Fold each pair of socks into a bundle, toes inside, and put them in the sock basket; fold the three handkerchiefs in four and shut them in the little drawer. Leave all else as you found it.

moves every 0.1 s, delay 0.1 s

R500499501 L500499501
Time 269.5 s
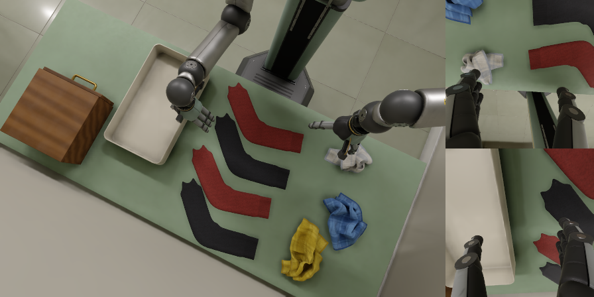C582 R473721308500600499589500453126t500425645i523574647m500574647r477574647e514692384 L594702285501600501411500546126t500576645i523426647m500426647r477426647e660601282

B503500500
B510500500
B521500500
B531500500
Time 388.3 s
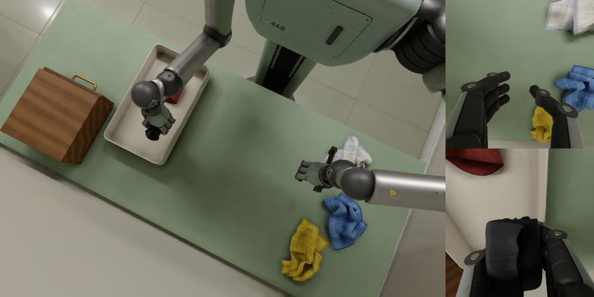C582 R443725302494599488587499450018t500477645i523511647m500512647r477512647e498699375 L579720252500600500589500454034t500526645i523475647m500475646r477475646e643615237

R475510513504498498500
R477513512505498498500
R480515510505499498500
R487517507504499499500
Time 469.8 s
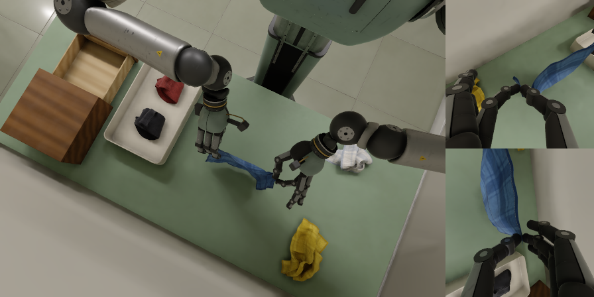C582 R496680273496579439455444430000t500494642i523521647m500511644r477521647e428622340 L543680251448572454448517584000t500510645i523422645m500494648r477413642e654614249

R500500501497500502500 L499501500505488507500
R500501501498500502500 L500501500505488507500e496506500
R500500500498501502500 L500500501505488506500e496509501
R500499500497501502500e503507503 L499499500504489506500e498513505
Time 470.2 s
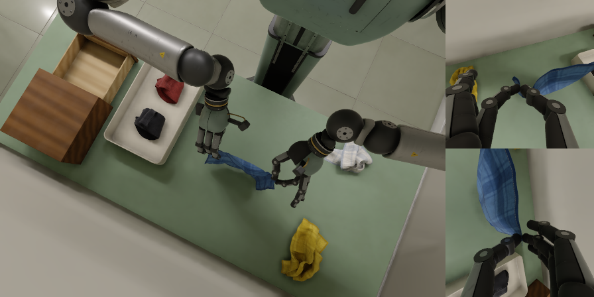C582 R496681273494577436456440433000t500494642i523521647m500511644r477521647e428624341 L542681250450571451432503573000t500510645i523422645m500494648r477413642e653617249

R500500500 L499501500503491505500
R500500501499500501500 L500500501502494503500e498510504
L500499501501497502500
hold
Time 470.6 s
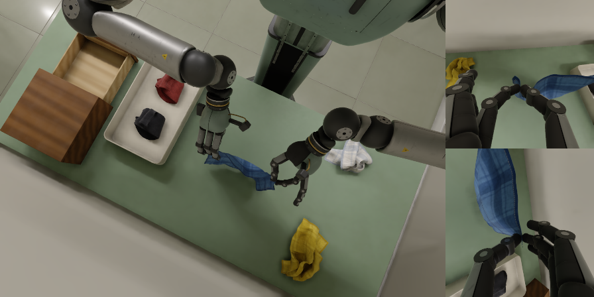C582 R496681272491575434457437435000t500494642i523521647m500511644r477521647e429626341 L542681250452571448423494564000t500510645i523422645m500494648r477413642e652622251

hold
hold
hold
R502500506 L500500508e493504499
R504501510e502505502 L504502511e486508496
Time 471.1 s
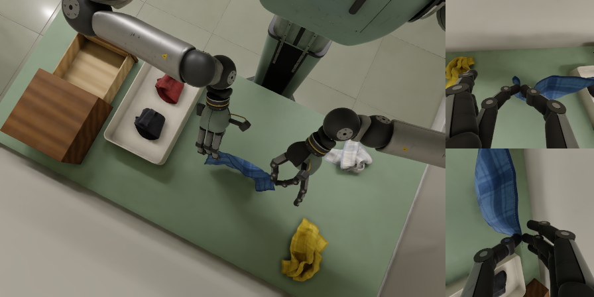C582 R496681272491575434457437435000t500494642i523521647m500511644r477521647e429626342 L542681249452570448423493563000t500510645i523422645m500494648r477413642e652622251

R506502512e503506503 L507503512e480515496
R506502512e504508502 L509504511e479522500
R506503512e506512503 L509505511e482527506
R505505513e503509506 L509506511e489528513
